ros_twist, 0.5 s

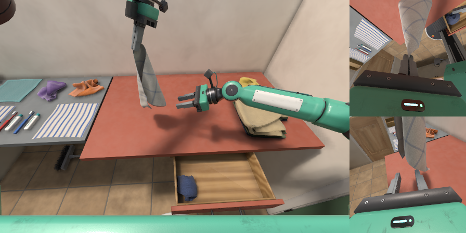R 581 -25 1036, 16 91 -39, 99 -17 0, 37. L 631 132 1246, -28 33 -90, -75 -66 0, 2. Base. Head 0 48. Camera 135 -1 1444, 66 0 -75, 0 -100 0

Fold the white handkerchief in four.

right_twist: {linear: {x: -0.005, y: 0.025, z: 0.001}, angular: {x: 0.03, y: 0.01, z: 0.00}}
right_gripper: {position: 0.037}
left_twist: {linear: {x: -0.007, y: 0.006, z: 0.000}, angular: {x: 0.00, y: -0.01, z: 0.59}}
left_gripper: {position: 0.000}
cmd_vel: {linear: {x: 0.000, y: 0.000}, angular: {z: 0.000}}
head: {pan: 0.00, tilt: 0.00}
